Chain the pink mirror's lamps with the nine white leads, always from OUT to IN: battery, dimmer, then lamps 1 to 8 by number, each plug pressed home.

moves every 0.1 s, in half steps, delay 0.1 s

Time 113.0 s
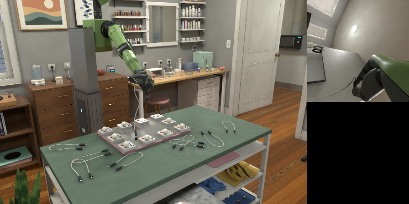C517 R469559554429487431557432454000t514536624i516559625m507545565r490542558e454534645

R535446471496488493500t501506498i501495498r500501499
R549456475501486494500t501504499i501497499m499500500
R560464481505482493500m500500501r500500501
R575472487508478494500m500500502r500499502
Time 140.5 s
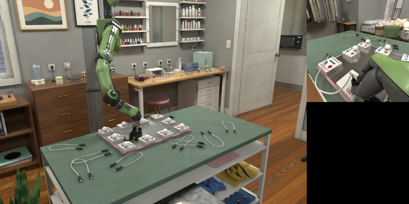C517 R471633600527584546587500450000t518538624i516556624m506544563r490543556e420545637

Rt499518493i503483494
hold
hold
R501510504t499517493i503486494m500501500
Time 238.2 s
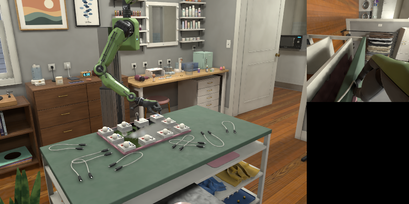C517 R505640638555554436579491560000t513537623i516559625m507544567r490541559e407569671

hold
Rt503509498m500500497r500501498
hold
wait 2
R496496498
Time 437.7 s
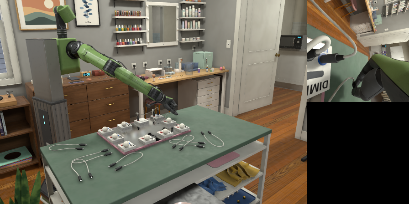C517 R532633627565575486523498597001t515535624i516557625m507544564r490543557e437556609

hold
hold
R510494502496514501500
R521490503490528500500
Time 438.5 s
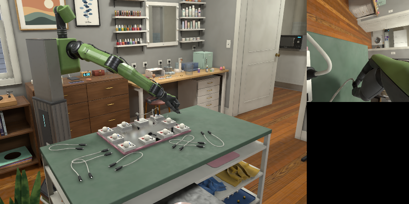C517 R536630627559573465546506589001t514535624i516557625m507544566r490542559e440550610

R500488497494536489500
R496486495497536490500t501507498
R493482495500536487500t501506499
R493480495500536484500t501507498
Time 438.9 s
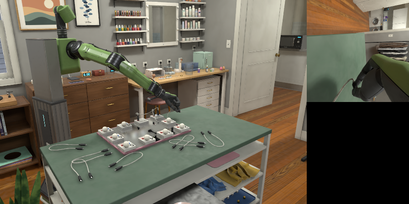C517 R535628625552567447568505574001t514535624i516557625m507544566r490542559e442546612

R491480495504536483500t501506499
R489478493506536482500
R491476495509534482500t501507498
R489478496512532483500t501506498
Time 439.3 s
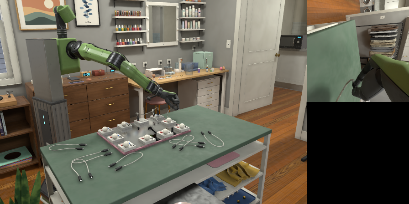C517 R533623623545563437584493554001t514535625i516557625m507544566r490542559e442546612

R489478496513532481500
R488478495513532481500
R491478495516530482500
R493478495517530480500
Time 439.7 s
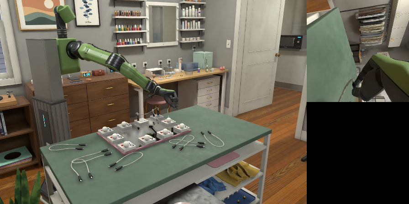C517 R531619622539564434592478533001t514535624i516557625m507544566r490542559e442548612

R493480495519528482500
R493482495519528482500
R495480494517528480500
R495480494520528481500
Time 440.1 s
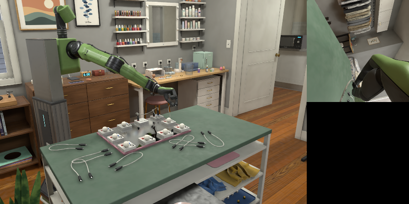C517 R530615622535568435592462510001t514535624i516557625m507544566r490542559e441550611

R495480494520526481500
R495482494520526481500
R495482494520526481500
R496484493522528479500
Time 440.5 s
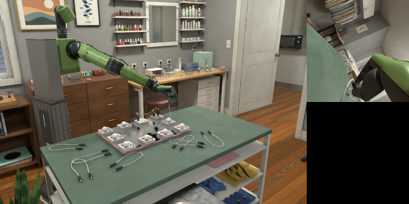C517 R529612620532572439586450486001t514535624i516557625m507544566r490542559e440554612

R496484493520526481500
R495486491520526481500
R497486490519526479500
R495488488519528479500
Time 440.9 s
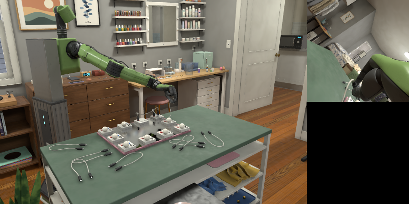C517 R528609619532576444573442463001t514535624i516557625m507544566r490542559e440557613

R495492488520528481500
R494494487519528482500
R494494487517528480500
R491494486517528480500
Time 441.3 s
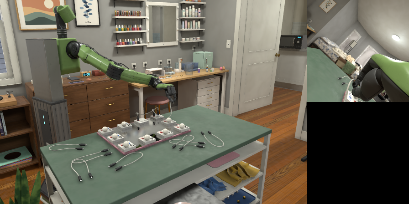C517 R527608617532579448555440442001t514535624i516557625m507544566r490542559e440561615

R493496485517530480500
R493498485517530480500
R493498485515530480500
R493496485515530480500
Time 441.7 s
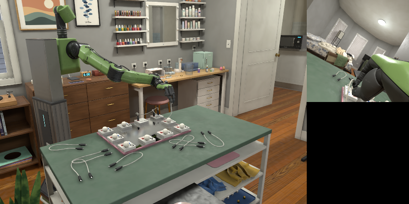C517 R526608614533581452532442425001t514535624i516557625m507544566r490542559e440565618

R494498484515530480500
R494498484516528479500
R493500485516528479500
R493502485515528480500
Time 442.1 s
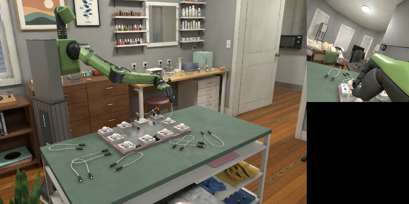C517 R525607611535581453507448415001t514535624i516557625m507544566r490542559e441568621

R494502484515530480500
R496506485513530479500
R495508488513530479500
R495508488513530479500
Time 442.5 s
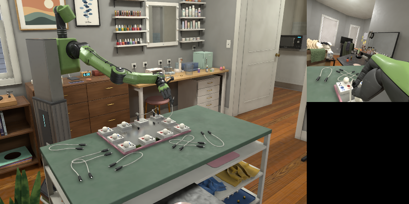C517 R524608608537581454482458411001t514535624i516557625m507544566r490542559e443570625

R495508488513530479500
R494510489513530479500
R494512489512530480500
R493510488511530478500
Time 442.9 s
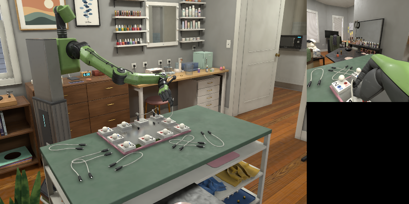C517 R523610605540579454457471414001t514535624i516557625m507544566r490542559e444571630

R491510489511532478500
R491512492509532480500
R491510492509532480500
R491510492509532480500
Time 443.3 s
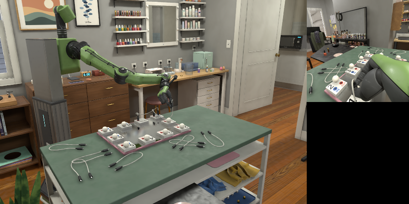C517 R522613603541577450436485425001t514535624i516557625m507544566r490542559e447571634

R488510492507532481500
R486510496506530482500
R490506498504520489500
hold
